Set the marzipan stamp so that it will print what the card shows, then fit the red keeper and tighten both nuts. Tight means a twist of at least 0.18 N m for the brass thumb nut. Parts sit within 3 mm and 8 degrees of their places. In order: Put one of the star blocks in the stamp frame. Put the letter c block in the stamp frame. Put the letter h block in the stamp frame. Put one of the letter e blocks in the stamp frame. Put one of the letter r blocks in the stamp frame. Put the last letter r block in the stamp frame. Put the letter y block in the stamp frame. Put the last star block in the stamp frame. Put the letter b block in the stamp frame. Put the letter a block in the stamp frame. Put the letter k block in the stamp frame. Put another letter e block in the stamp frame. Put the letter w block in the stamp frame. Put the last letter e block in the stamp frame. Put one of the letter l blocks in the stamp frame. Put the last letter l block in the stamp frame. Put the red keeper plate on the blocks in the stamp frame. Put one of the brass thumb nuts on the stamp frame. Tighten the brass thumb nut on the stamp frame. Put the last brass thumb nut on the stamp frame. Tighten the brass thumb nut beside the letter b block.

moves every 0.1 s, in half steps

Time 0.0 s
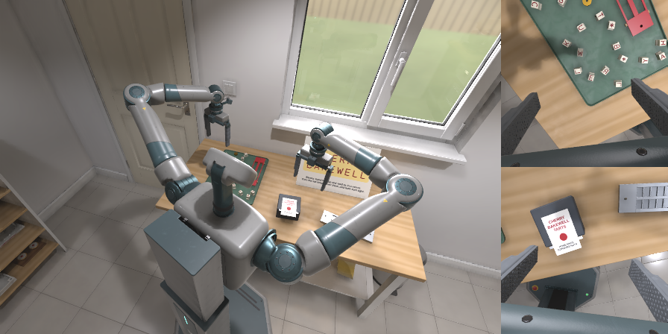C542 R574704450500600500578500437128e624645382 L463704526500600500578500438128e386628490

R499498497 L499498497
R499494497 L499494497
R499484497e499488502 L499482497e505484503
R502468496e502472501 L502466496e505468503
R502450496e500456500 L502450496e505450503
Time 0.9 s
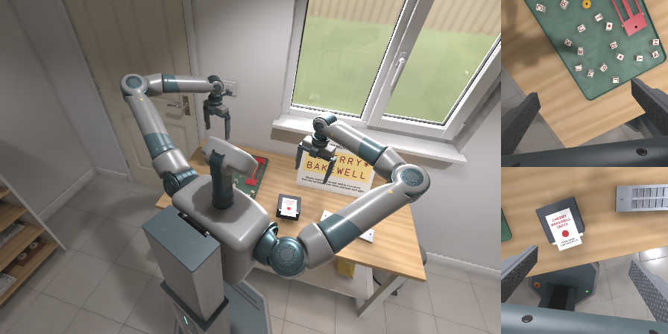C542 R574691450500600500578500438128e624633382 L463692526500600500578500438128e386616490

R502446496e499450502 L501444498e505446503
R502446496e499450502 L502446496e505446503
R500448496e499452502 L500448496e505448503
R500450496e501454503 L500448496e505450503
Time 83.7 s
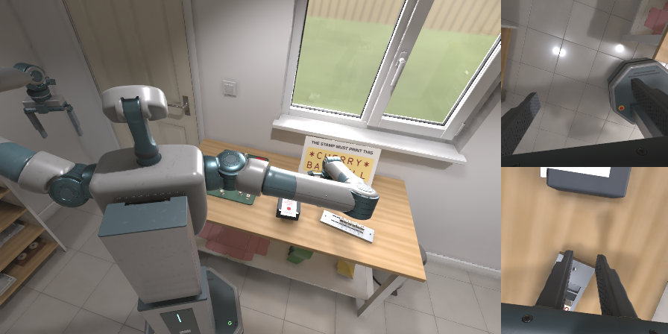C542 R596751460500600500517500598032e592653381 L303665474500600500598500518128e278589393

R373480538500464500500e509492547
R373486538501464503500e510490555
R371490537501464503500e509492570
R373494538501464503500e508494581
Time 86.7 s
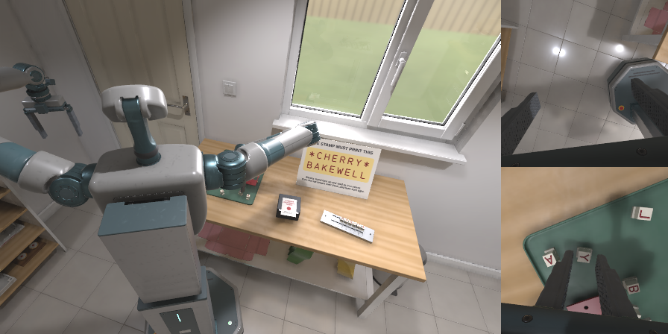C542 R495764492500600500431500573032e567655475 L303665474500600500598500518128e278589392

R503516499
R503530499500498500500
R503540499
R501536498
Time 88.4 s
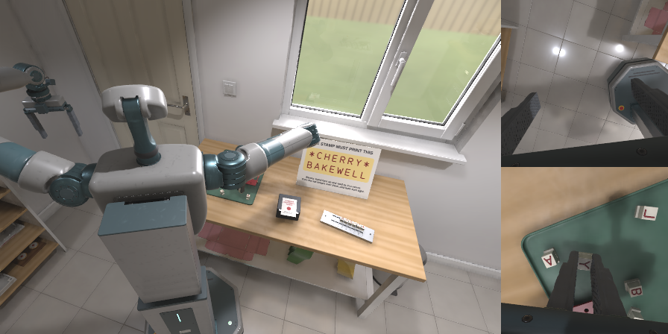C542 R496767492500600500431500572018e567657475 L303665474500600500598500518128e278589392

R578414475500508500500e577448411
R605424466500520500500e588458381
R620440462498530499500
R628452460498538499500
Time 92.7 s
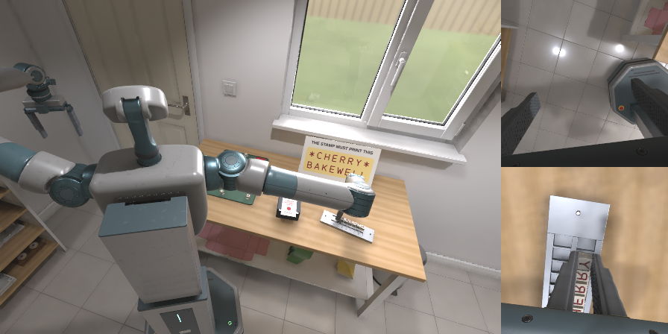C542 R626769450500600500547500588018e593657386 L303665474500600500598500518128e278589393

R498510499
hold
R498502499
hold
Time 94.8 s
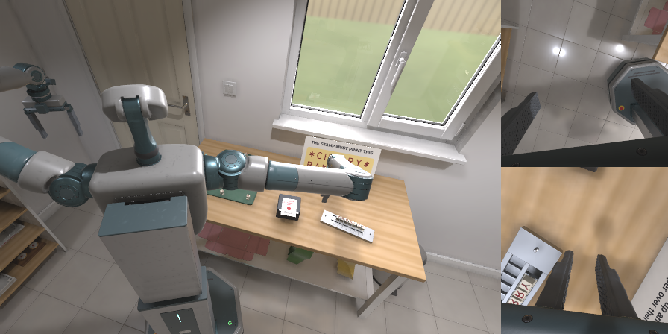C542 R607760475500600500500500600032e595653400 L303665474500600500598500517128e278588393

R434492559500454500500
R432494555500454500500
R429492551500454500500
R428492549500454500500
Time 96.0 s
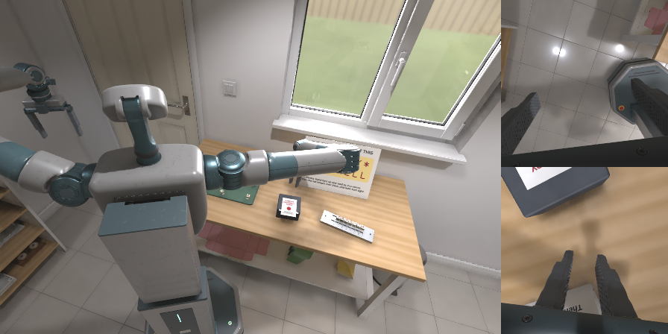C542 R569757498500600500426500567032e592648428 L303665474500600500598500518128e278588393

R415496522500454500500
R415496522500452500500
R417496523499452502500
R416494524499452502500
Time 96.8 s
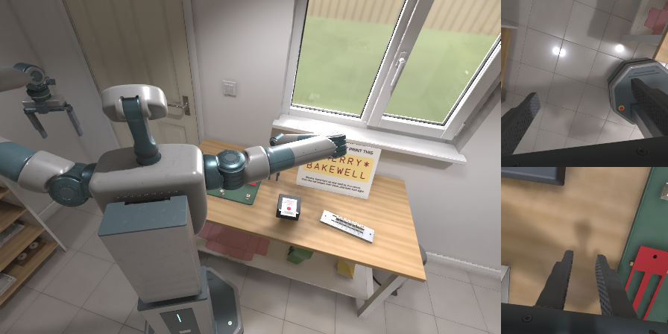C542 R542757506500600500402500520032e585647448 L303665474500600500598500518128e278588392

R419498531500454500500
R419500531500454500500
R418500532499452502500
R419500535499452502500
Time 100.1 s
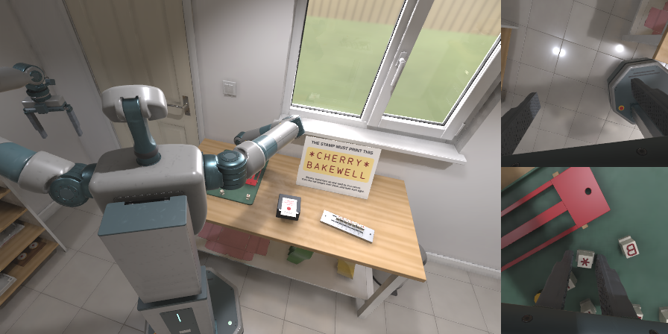C542 R496772529500600500419500442032e552656488 L303665474500600500598500517128e278589392

R501498498500500500468
hold
hold
hold
R501484498
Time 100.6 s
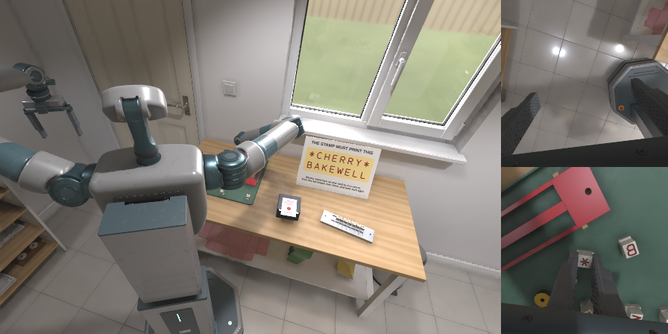C542 R496772529500600500419500442018e552656488 L303665474500600500598500518128e278589392

R501462498e505478498
R516440490e522462487
R547432474
R582442459
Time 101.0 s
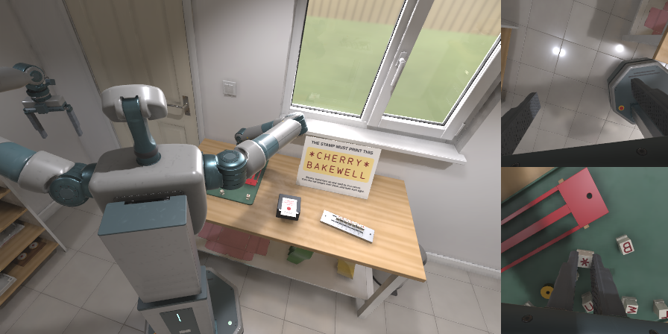C542 R498764528500600500419501442018e556651486 L303665474500600500598500517128e278589392

R606466446499496502500
R620486440497492501500
R626498438498488499500
R627500441498486499500e572496407
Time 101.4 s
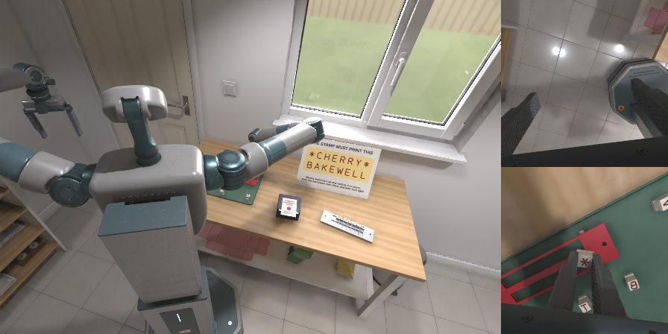C542 R517760519500600500421500439018e571648470 L303665473500600500598500518128e278589392

R626500443500486500500
R626498443500486500500
R627496444501484498500
R628494446501484498500
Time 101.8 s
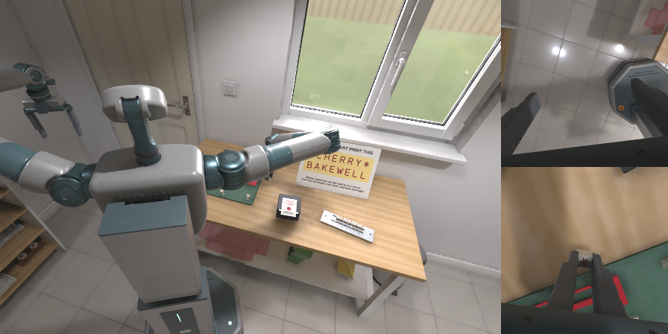C542 R539760510499600500427500432018e583648452 L303665474500600500598500518128e278589392

R630492447501484498500
R629492449498486499500
R629492449498486499500
R627492446500486500500
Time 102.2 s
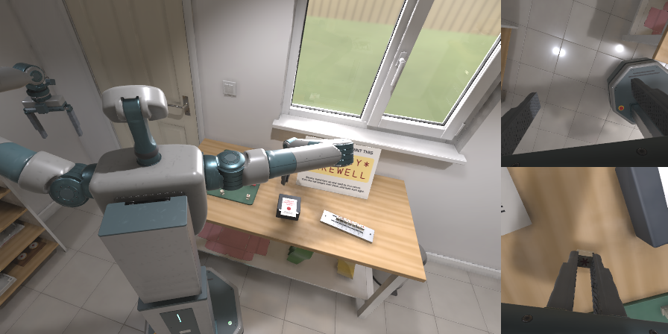C542 R561759501500600500433499425018e591648434 L303665474500600500598500518128e278589392

R626490443501484498500
R623492435501484498500
R620492428501484498500
R616492422500486500500
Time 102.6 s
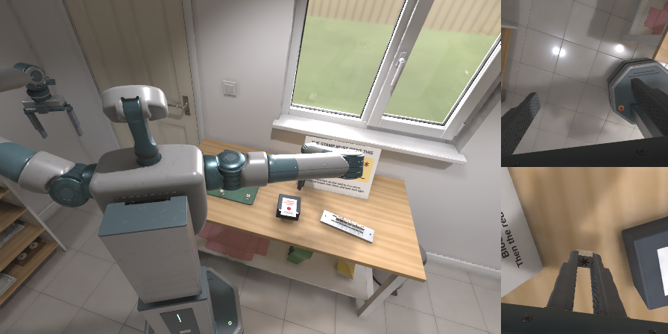C542 R582758491500600500441500419018e594648418 L303665474500600500598500518128e278589392

R610492417500486500500
R605494412498486499500e503500414
R600494405499484497500e501506415
R596494401499486497500
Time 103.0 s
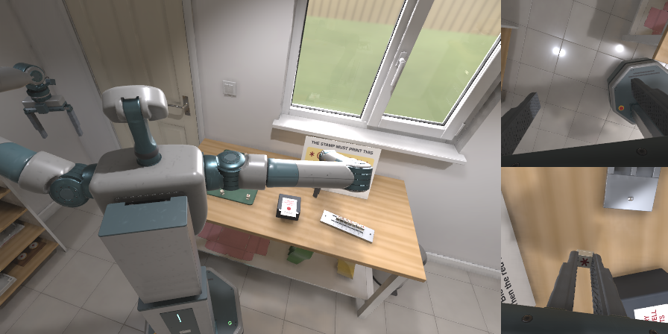C542 R601757476500600500448500415018e595648402 L303665474500600500598500518128e278589392

R591494396500488500500
R585502395500492500500
R577514402e492506436
R561526421e494510459
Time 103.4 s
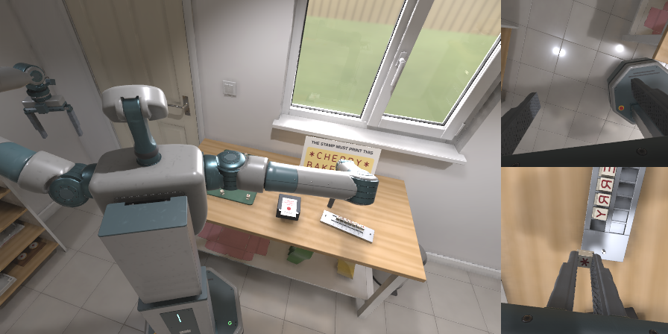C542 R616758459499600500453500412018e594648389 L303665474500600500598500518128e278589393

R539532450
R519526476
R505518489
hold
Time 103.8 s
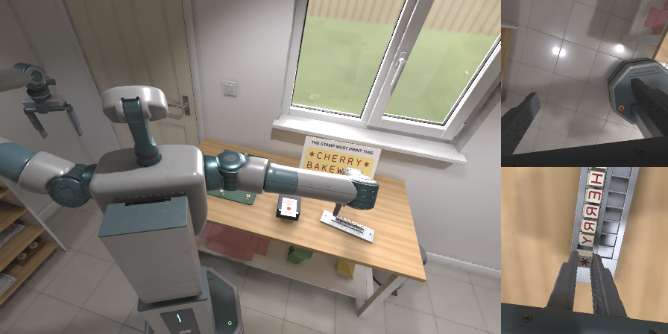C542 R621763452500600500453499412018e594649387 L303665474500600500598500518128e278589393

hold
hold
hold
hold
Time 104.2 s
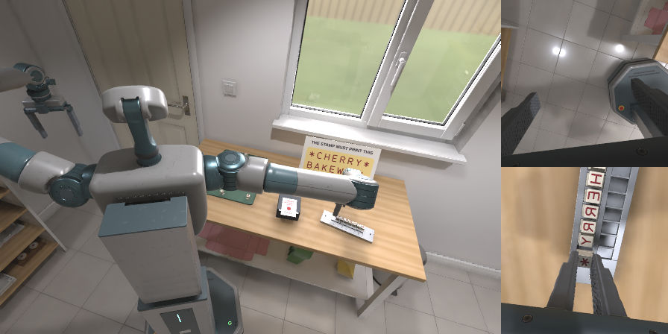C542 R621763452500600500453500412018e594649387 L303665474500600500598500518128e278589393

hold
R496498498
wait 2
R498496499
hold
R500500500
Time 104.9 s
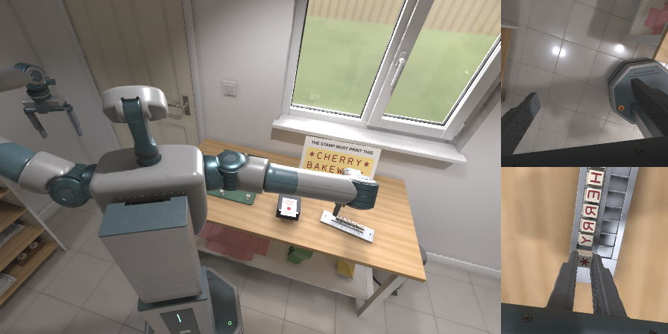C542 R621763452500600500453500412018e594649387 L303665474500600500598500518128e278589393

R501512498
R501524498
R501528498
R501526498501500498500
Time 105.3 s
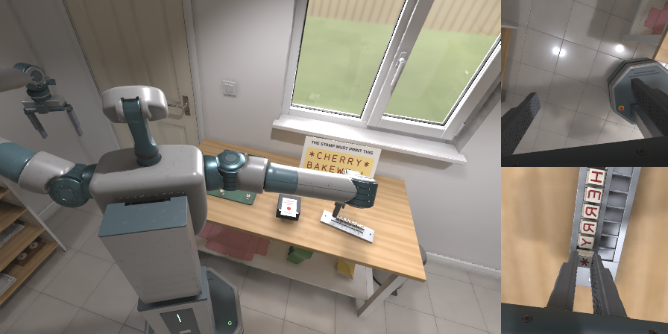C542 R621766452500600500453499412018e594650389 L303665474500600500598500518128e278589393

R501520498
R499516497
R498512499
R498510499
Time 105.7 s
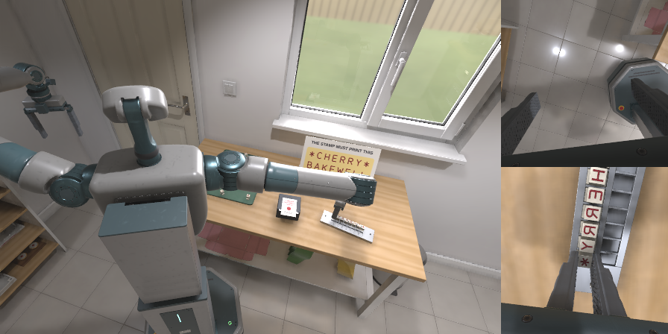C542 R621770452500600500453500412018e594650391 L303665474500600500598500518128e278589393

hold
hold
hold
R499498497500500500510
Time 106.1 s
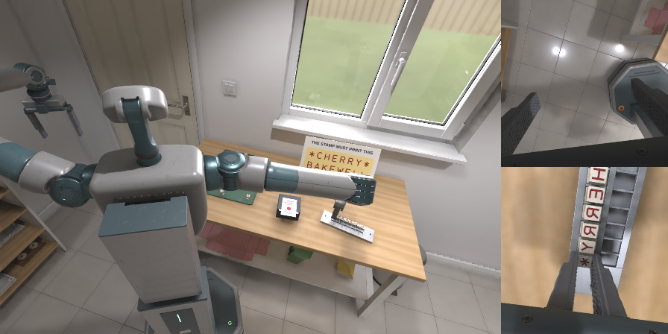C542 R621771452500600500453500412018e594651391 L303665474500600500598500518128e278589393

R499498497500500500506
hold
hold
R498494499
R496476500e497498483
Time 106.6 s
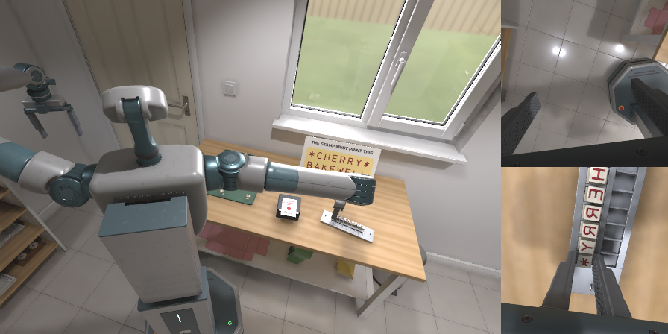C542 R621771452500600500453500412024e594651392 L303665474500600500598500518128e278589393

R489452503500502500500e497496471
R463432515500508500500
R434422527500518500500
R407428542500528500500
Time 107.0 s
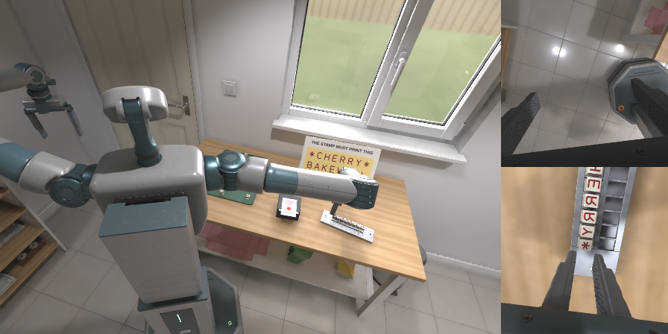C542 R616761455500600500449500414024e594649387 L303665474500600500598500518128e278589393

R392438548500536500508e501484503
R383450553500540500500e503496517
R381458554499542502500e504498527
R378464554501542503500e505502539
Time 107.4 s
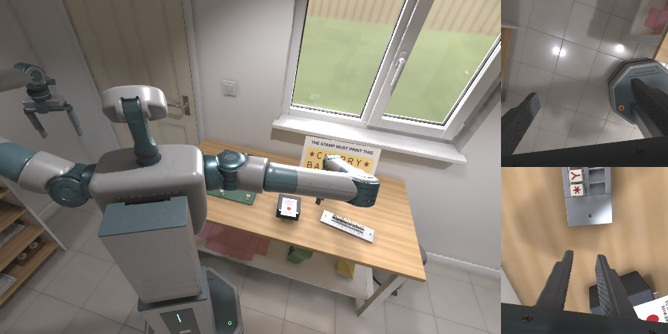C542 R598752464501600500432501427032e594647388 L303665474500600500598500518128e278589393

R378470554501544503500e506500550
R377478556502544501500e505506565
R375484555500544500500e505504579
R374492557500542500500e503504591
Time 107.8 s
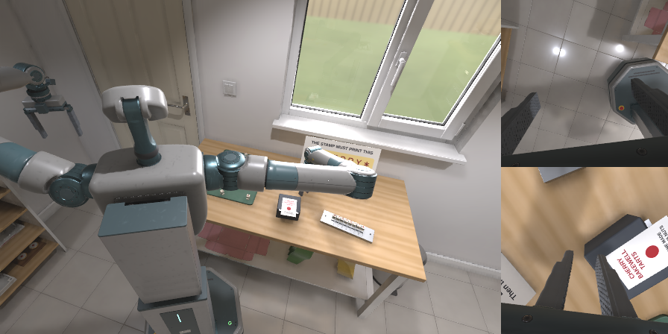C542 R577748474501600500415501447032e595647398 L303665474500600500598500518128e278589393

R374498557499542502500e499504603
R377504556501542503500
R377510556501544503500
R375514555502544501500
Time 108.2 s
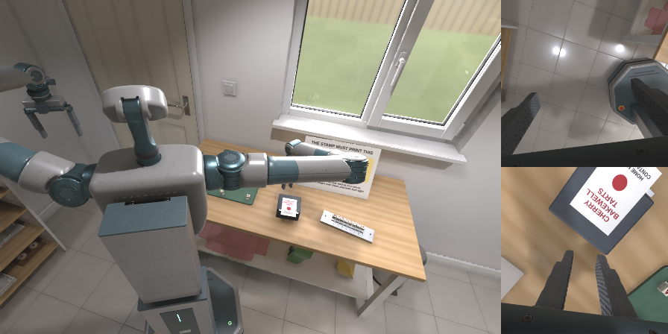C542 R555749484500600500405500470032e594648416 L303665474500600500598500517128e278589393

R375516555500544500500
R375516555500542500500
R377516556499542502500
R377516556501542503500e446504636
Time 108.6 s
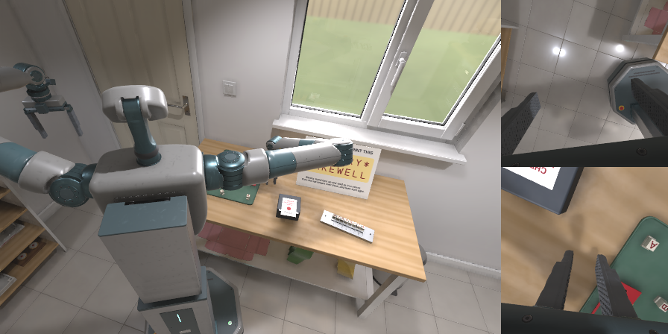C542 R534752494501600499400501495032e589649440 L303665474500600500598500517128e278589392

R377516556502544501500
R377516556502544501500
R377514556502544501500
R377514556502540501500e414516620
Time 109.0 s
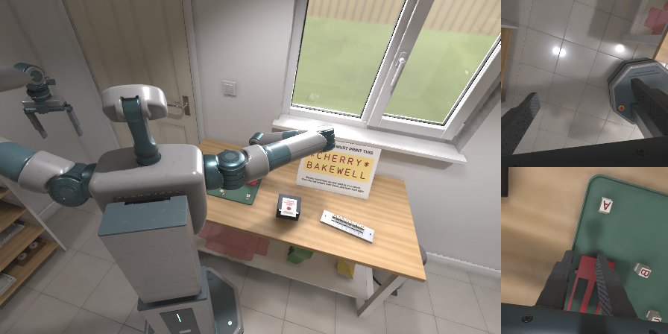C542 R513755504500600500402500521032e577650462 L303665474500600500598500517128e278589392

R378516554500536500500
R384524551500526500500
R398534547502516501500
R429540533
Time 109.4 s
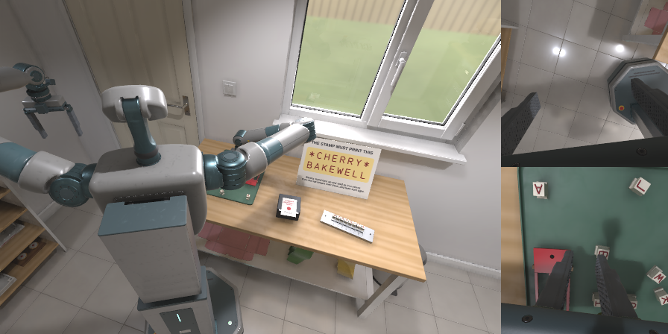C542 R493759513501600499407501538032e562654481 L303665474500600500598500518128e278589392

R460538518502502501500
R484526505
hold
hold
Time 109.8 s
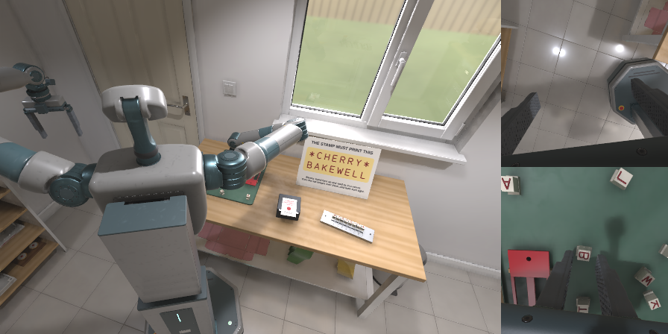C542 R488764516501600500408501539032e556658485 L303665474500600500598500517128e278589392

hold
hold
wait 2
R505500498
hold
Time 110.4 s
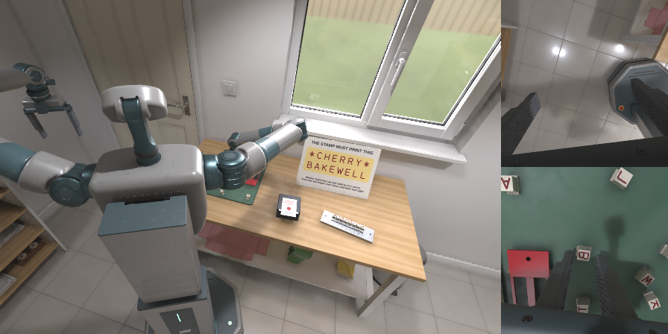C542 R488764516500600500408500539032e556658485 L303665474500600500598500518128e278589392

hold
R501498498
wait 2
R501514498
R499530497
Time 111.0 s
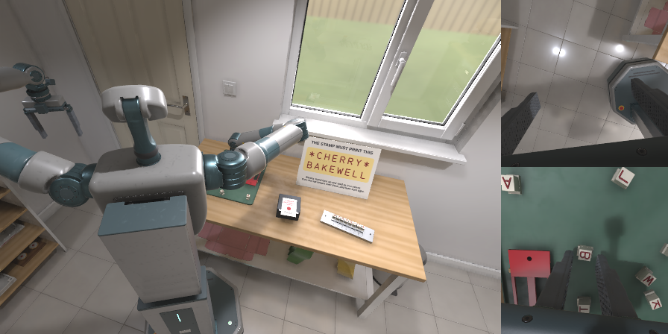C542 R488765516500600500408500539032e557658484 L303665474500600500598500518128e278589392

R499540497499502502500e487518507
R499534497
R503522499
R501514498
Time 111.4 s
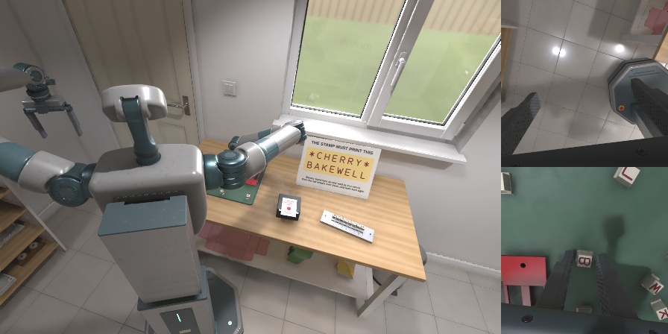C542 R488771516500600499408500539032e555661485 L303665474500600500598500517128e278589392

hold
hold
hold
R501498498501500498468
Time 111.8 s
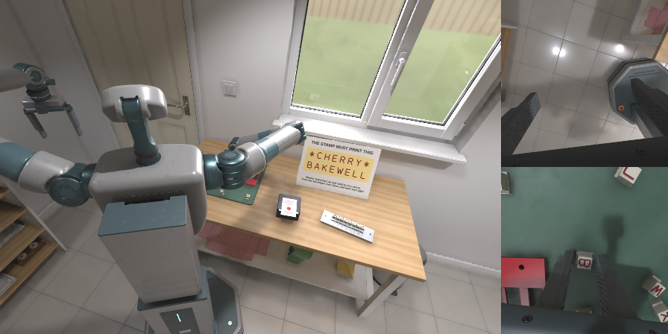C542 R488772516500600499408500539032e555661485 L303665474500600500598500517128e278589392

hold
hold
hold
R501486498
